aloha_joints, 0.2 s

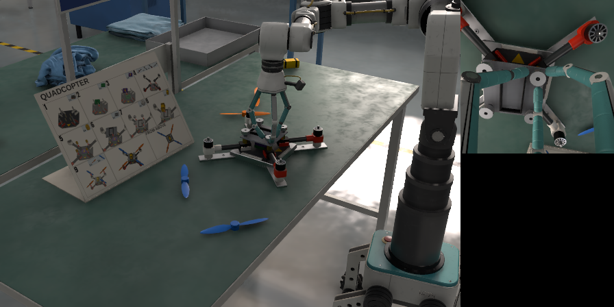R joints 89 -6 -85 95 84 -96 44, 454 238 88, 0 0 -100, 54 84 0, 30, tips 0 -21 199, 19 10 199, -18 12 199. Torso joints 297. Base. Camera 52 1594 817, 32 -81 -49, -93 -36 0
[1.546, -0.108, -1.491, 1.665, 1.471, -1.672, 0.765, 0.17, 0.000, -0.021, 0.199, 0.019, 0.010, 0.199, -0.018, 0.012, 0.199, 0.297, 0.000, 0.000, 0.000]

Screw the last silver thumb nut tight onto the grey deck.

[1.566, -0.107, -1.510, 1.661, 1.490, -1.648, 0.118, 0.17, 0.000, -0.021, 0.199, 0.019, 0.010, 0.199, -0.019, 0.011, 0.200, 0.298, 0.000, 0.000, 0.000]
